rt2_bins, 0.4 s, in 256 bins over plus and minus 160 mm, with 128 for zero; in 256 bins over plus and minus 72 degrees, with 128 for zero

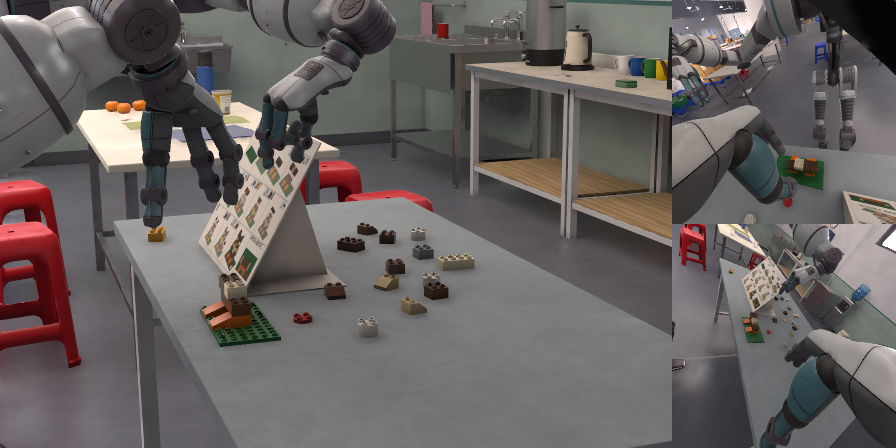R 386 -540 293, 1 0 -100, 66 75 1, 119, tips 21 -14 152, 30 130 154, 6 130 155. L 608 -94 268, -14 22 -97, 84 55 0, 27, tips 21 -25 153, 22 -90 155, 9 -55 93. Base. Camera 205 -1831 554, 26 94 -22, 96 -28 -2

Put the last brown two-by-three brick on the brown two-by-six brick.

0 128 128 128 128 128 128 0 128 128 128 128 128 128 128 128 128 128 128 128 128 128 128 197 128 128 128 128 128 128 128 128 128 199 124 128
